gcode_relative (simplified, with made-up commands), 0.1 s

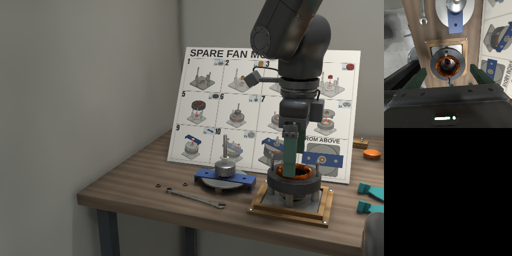R 306 257 95, 0 0 -100, 100 1 0, 110. Base. Camera -423 157 383, 88 37 -30, 38 -92 -2

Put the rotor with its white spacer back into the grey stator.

G91 G1 X2.4 Y12.7 Z9.0 A0.0 B0.0 C0.0 S70.0
